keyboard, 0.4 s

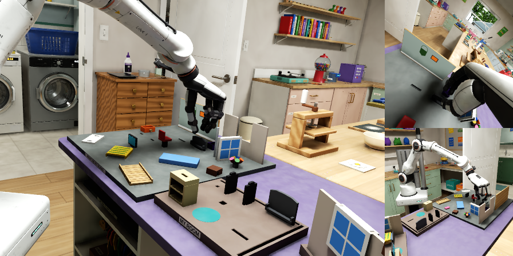R 56 287 1079, 4 100 3, 79 -5 61, 22, tips 21 45 176, 34 88 178, 9 88 178, -14 57 94, -30 56 84. Base. Camera 378, 2 26 96, 100 -10 0

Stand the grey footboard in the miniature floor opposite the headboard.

> a1 f31
